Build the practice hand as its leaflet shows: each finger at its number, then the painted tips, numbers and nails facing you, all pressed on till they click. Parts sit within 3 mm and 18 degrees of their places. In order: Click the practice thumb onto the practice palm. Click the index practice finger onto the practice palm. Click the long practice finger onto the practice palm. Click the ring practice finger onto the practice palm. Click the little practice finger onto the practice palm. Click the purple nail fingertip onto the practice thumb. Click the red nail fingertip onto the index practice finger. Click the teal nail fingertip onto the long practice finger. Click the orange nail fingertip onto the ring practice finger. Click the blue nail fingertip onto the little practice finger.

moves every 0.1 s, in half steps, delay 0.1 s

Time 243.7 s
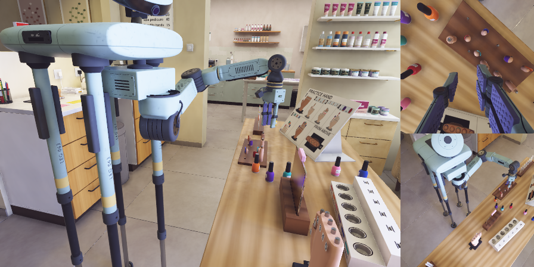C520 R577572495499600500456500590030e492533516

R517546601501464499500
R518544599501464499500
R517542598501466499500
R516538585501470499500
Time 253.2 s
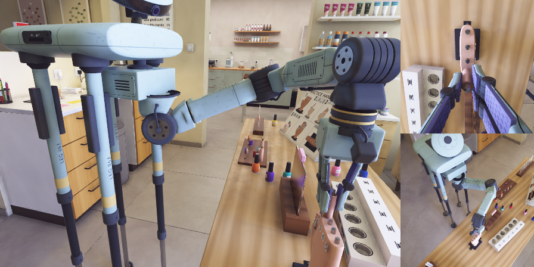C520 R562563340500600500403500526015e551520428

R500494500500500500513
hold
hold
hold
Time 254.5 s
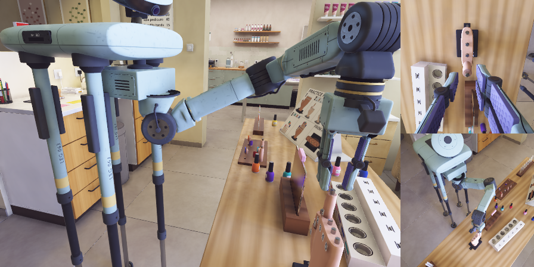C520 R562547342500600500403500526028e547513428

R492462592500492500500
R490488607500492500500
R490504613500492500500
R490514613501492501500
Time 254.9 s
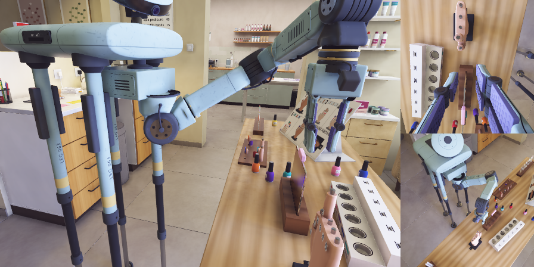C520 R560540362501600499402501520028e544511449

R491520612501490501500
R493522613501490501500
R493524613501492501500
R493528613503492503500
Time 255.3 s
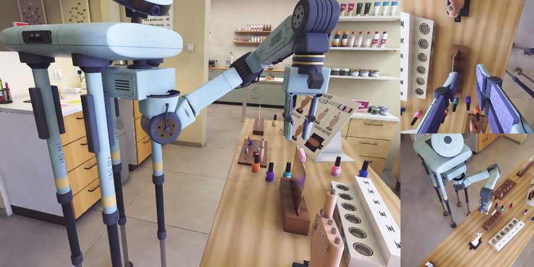C520 R558544386501600499401501513028e539516471

R494532612503492503500
R496536607501492501500
R500540606501492501500e432520591
R503546606501492501500e420510587
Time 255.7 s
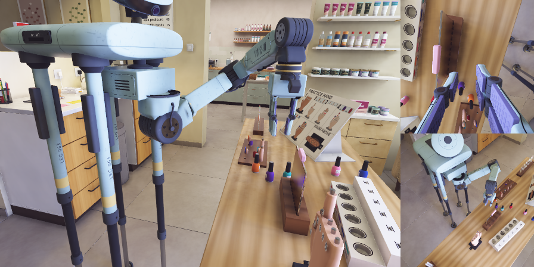C520 R557551409501600500400501507028e527523492

R506548603501490501500e414504575
R510550599500492500500e424520565
R513550599500492500500e431530558
R517552601501492501500e427518551
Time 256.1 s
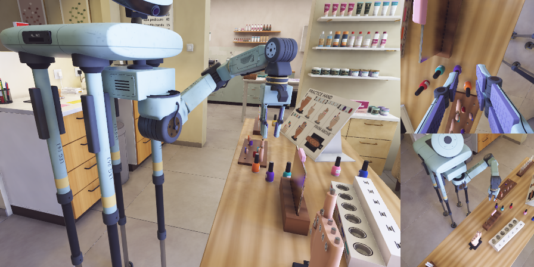C520 R558561431501600500400501501028e511527506

R518554599501492501500e432516542
R520554598500490500500e442532537
R521552596500492500500e443522530
R521550596501492499500e440502522
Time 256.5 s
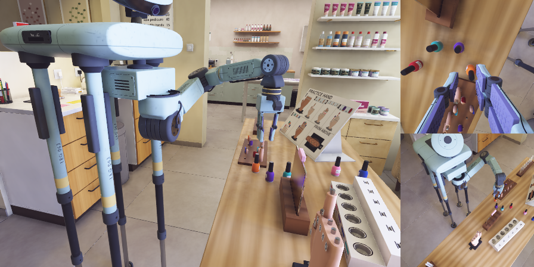C520 R562573452500600499400500495028e497532514

R521550599501492499500e449510519
R519544588501492499500e466524517
R515534564501494499500
R509520538
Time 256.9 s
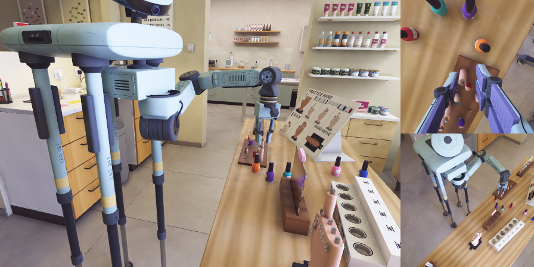C520 R566583472500600499401500489028e489535518

R504508516
hold
hold
hold
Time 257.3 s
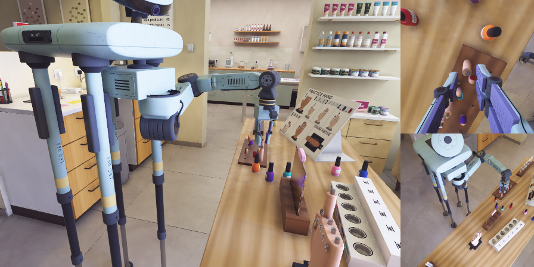C520 R567584475500600500401500488028e488536518

R501514499
R501530499
R501542499
R500548500
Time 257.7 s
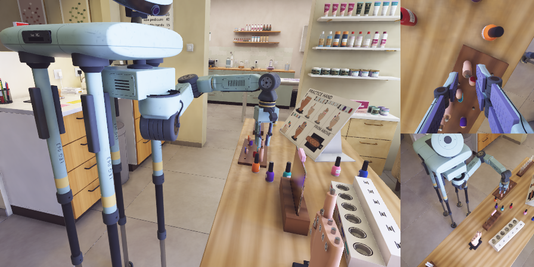C520 R567589475500600500401500489028e488539519

R500542500
R500532500
R500518500
hold
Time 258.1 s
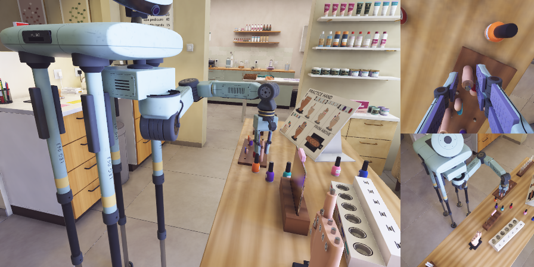C520 R567597475500600500401500489028e488542519

hold
R500498500500498500472
hold
R500500500
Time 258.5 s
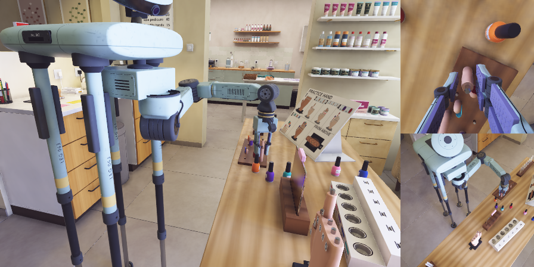C520 R567597475500600500401500488023e488542519

hold
hold
hold
hold
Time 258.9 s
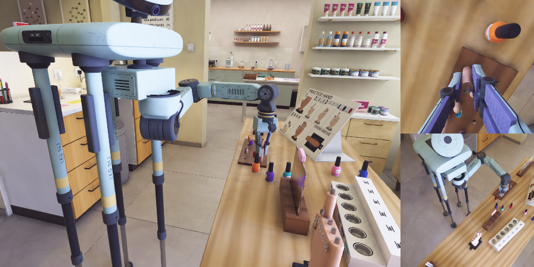C520 R567597475500600500401500488015e488542519

hold
hold
hold
R500478500
R499456499
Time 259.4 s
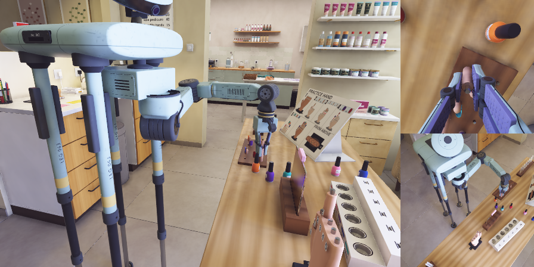C520 R567597475500600500401500488015e488541519

R499434490500502500500
R499424476
R495418449501504501500
R493426426
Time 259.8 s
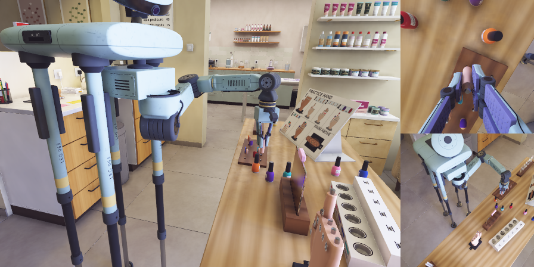C520 R567582471501600500401501489015e491533517

R488438411499504501500
R486448402499504501500
R482458398
R480464394500502500500
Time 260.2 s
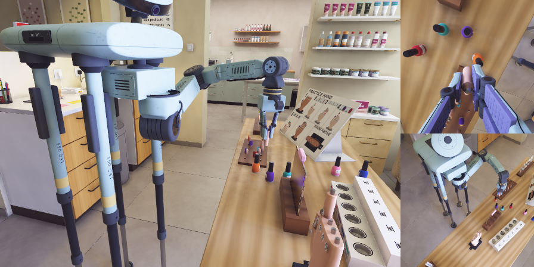C520 R564569452500600501400500491015e500524510

R479468392497504500500e556478463
R476472395497504500500e566494461
R475474394499504501500e567490454
R475476391e577496444
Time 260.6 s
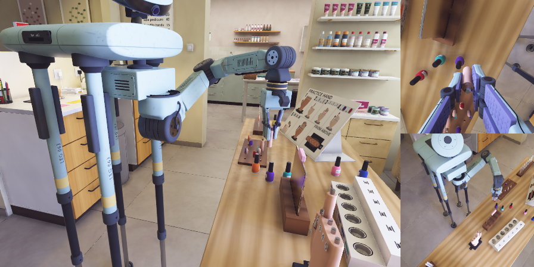C520 R560562429500600500400500494015e513519501

R475476391500504500500e574490436
R476478392
R475478394497502500500
R475478394497504500500e562490420
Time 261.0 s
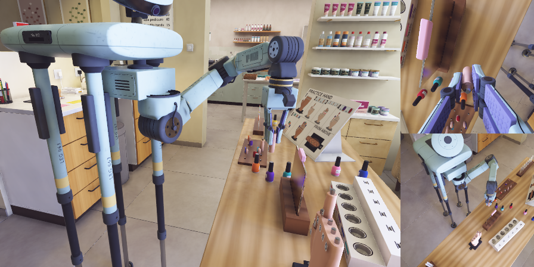C520 R554557405500600501400500496015e527514486

R479478392e563496413
R479480389499504501500e561498402
R482480392500504500500e554500397
R483480391e541490396
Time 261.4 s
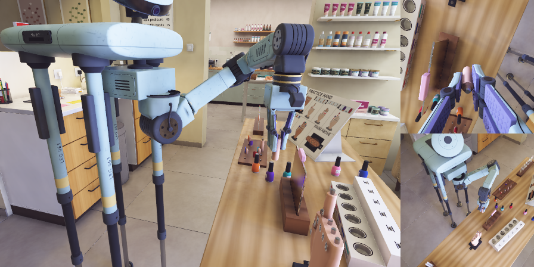C520 R550552382499600500400499499015e540514466

R486482388499502499500e537494392
R490484390499504499500e533506390
R501488390e523506386
R516490390499504499500e509498391
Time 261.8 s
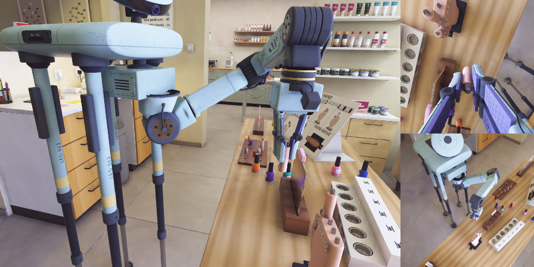C520 R547548358500600501400500501015e547513441

R535496399
R555502410497504500500
R559508437
R550510462
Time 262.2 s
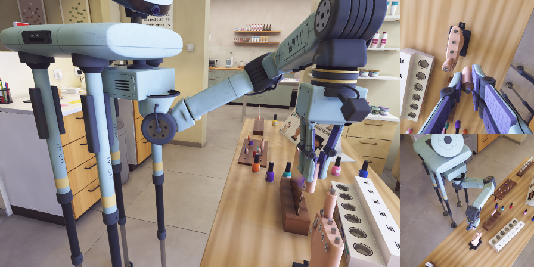C520 R556548338499600501400499504015e547515422

R528506486
R513502499
hold
hold
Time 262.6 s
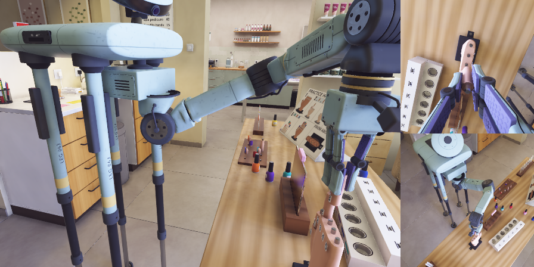C520 R561549335500600500400500504015e548515420

R501518501
R504534501
R504540501
R501538501
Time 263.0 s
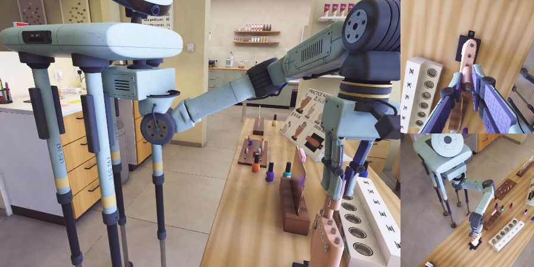C520 R561553335500600500400500504015e549518421

R500530500
R500520500
hold
R500504500
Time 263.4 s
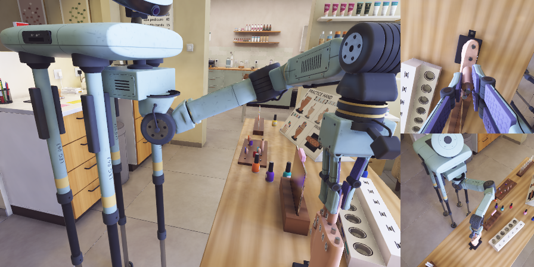C520 R561559335500600500400500504015e550520422

hold
hold
R500506500
R500514500
R500520500
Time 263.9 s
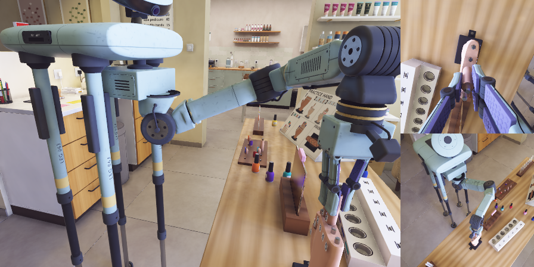C520 R561560335500600500400500504015e550520422

R500522500
hold
R503522500
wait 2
R503508500
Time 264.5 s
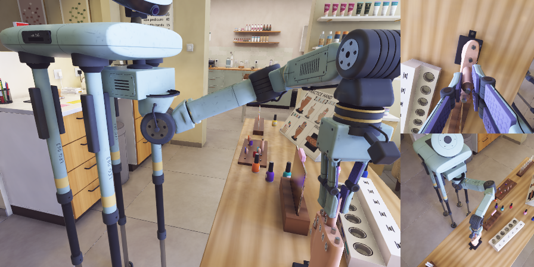C520 R561560335500600499400500504014e550520422

R503498500
R501496501
hold
hold
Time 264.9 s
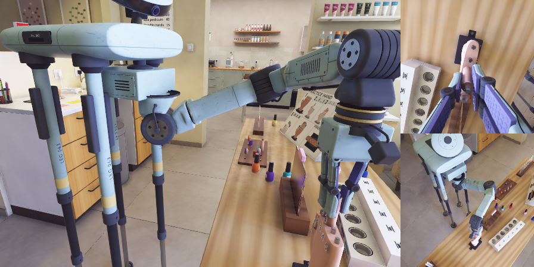C520 R561560335500600500400500504015e550520422

R501494501500500500513
hold
hold
hold
hold
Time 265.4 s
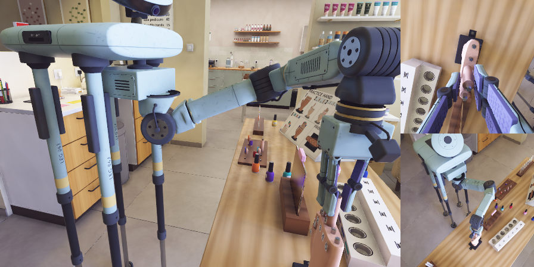C520 R561559335500600500400500504028e550520422

hold
R499490499
R499472499
R500452500
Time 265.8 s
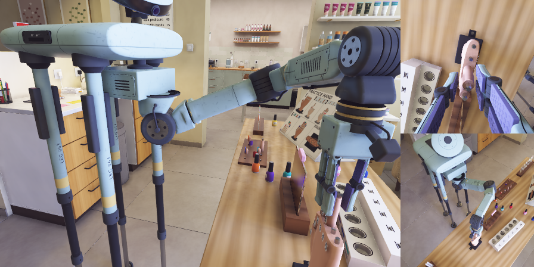C520 R561558335500600500400500504028e550519422

R501440501
R501432513
R498424535501502499500
R499434565501504499500
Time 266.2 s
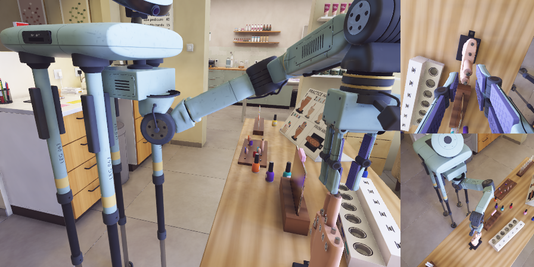C520 R561545337500600500400500504028e546512422

R499456591500504500500
R497482606501504501500
R497498609501504501500
R497506609501504501500
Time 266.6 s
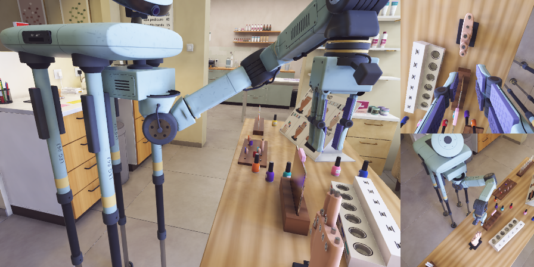C520 R560537356501600500400501507028e545510441

R497512612501504501500
R497518612501504501500
R497520609501504501500
R499520610501504501500
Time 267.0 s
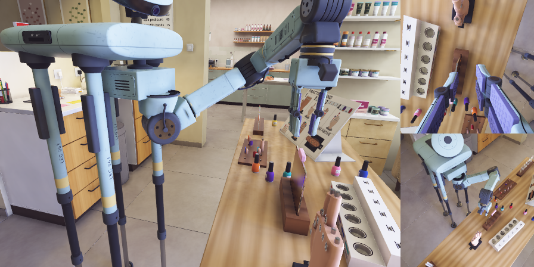C520 R559539380501600500401501510028e542515464

R501522610501506501500e462522598
R503526609e449514597
R503528609501504501500e436508595
R504530608501504501500e432508588
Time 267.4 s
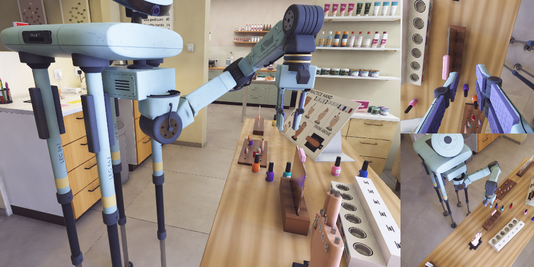C520 R559544403501600500401501513028e532519485

R507532608501504501500e428508581
R510534605501504501500e428512573
R513536602501504501500e427512565
R513540602500504500500e428516558
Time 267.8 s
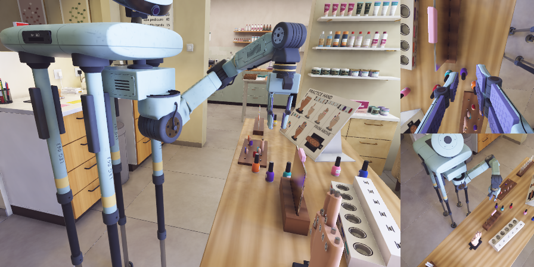C520 R561551426500600500401500517028e516522501

R516542602500504500500e434524553
R516544602500504500500e434514542
R517544601503504500500e437514536
R518544599503504500500e447522532
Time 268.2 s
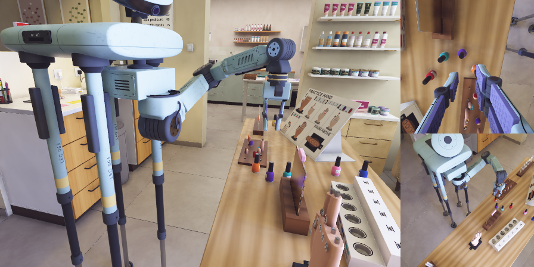C520 R564560448500600499402500520028e502526510

R520546601500504500500e446510525
R521546599500504500500e452512522
R520544598501504499500e464526521
R523546595501504499500
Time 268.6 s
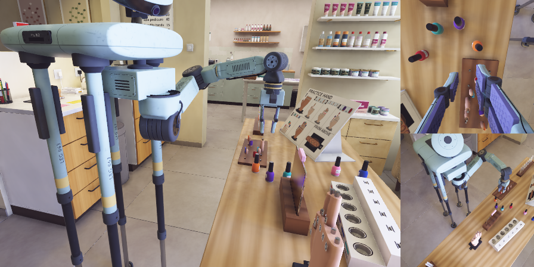C520 R568570469499600499403500523028e492530515

R523548598501504499500e473518512
R521548596501504499500e473502507
R520546598501504499500e482508507
R519538582501504499500
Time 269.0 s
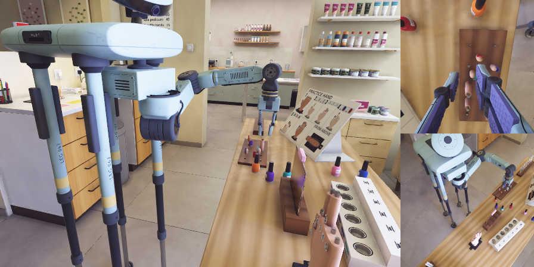C520 R572580490500600500403500526028e487534518

R515530561
R509520538501502499500
R504508516
hold
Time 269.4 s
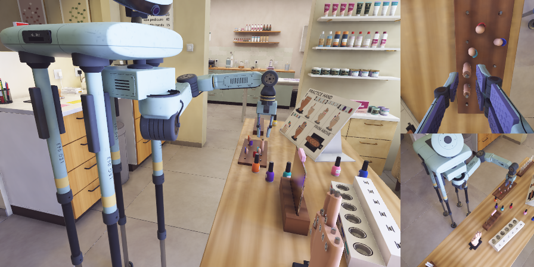C520 R574586502500600499404500528028e486537519

hold
hold
R501518499
R501538499
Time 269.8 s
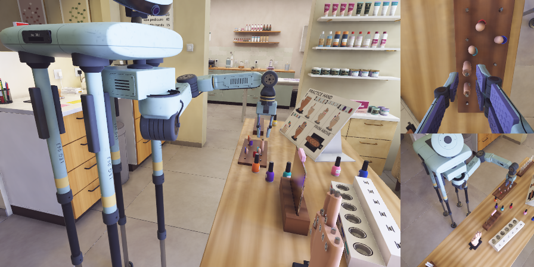C520 R575586502501600500404500528028e486538519

R501546499
R500540500
R500524500
R500508500
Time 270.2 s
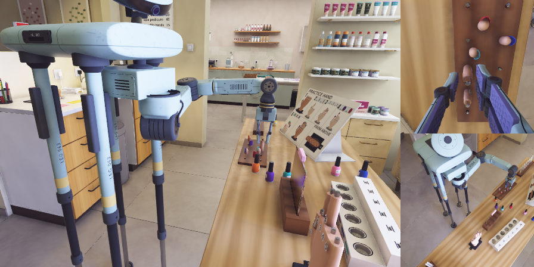C520 R575595502500600500404500528028e486542520

hold
R500500500500500500472
hold
hold
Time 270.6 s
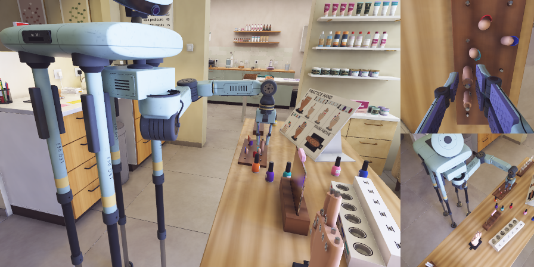C520 R575595502500600500404500528022e486542520

hold
hold
hold
hold
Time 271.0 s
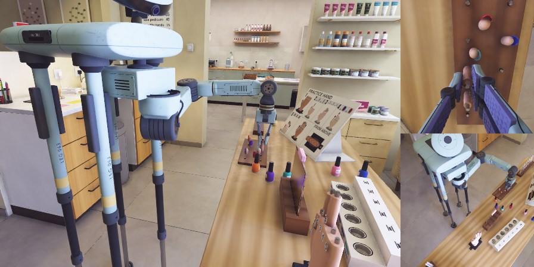C520 R575595502500600500404500528014e486542520

hold
hold
hold
R500478500
R499454499
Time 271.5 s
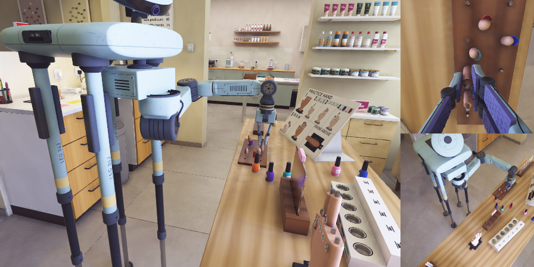C520 R575595502500600500404500528014e486541519

R497434491500498500500
R496426479501496501500
R492422452501496501500
R487428429499496501500
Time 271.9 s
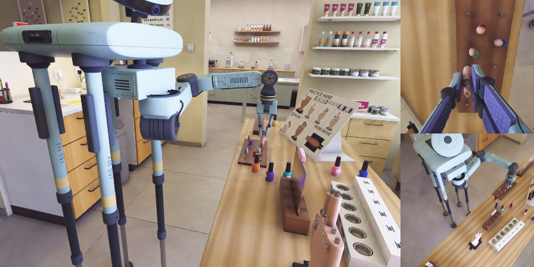C520 R574581499500600501403500526013e487533517

R483442411499496501500
R480456405499496501500
R479466398500496500500
R479470395500496500500
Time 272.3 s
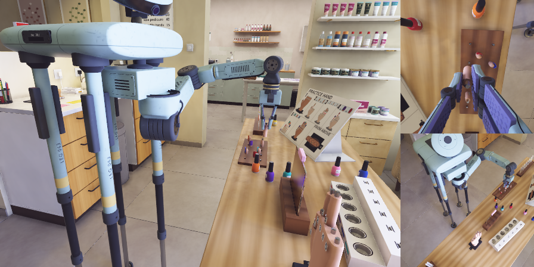C520 R570569479500600501403500523014e490525514

R477474391499496501500
R477476391497494500500e541492482
R477476394497494500500e547496479
R479478395499496501500e550486474
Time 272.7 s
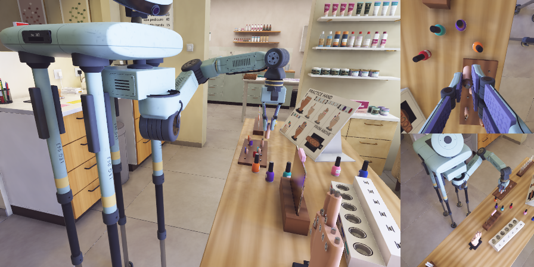C520 R566563456501600501402500519014e498521510

R479478395499496501500e561496471
R476480392499496501500e566498467
R476482395499496501500e567498460
R477480391500496500500e569488450
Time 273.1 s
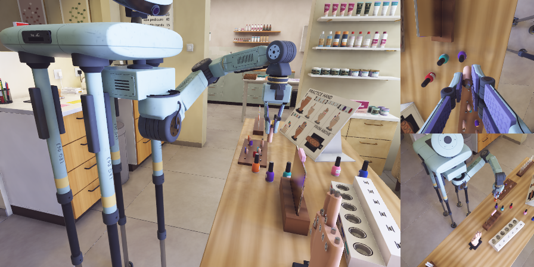C520 R561559434500600501401500516013e511519503

R477480391499494499500e564482443
R477480394e569492439
R479482395497496500500e566490433
R479482395499496501500
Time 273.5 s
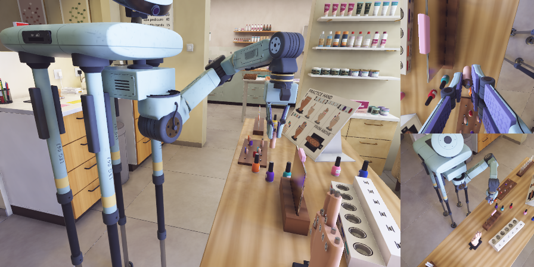C520 R556554411500600501401500513014e526516489

R479482392500496500500e553478417
R479482392499496499500e556492412
R480482391497494500500e552490407
R482482392e551498400
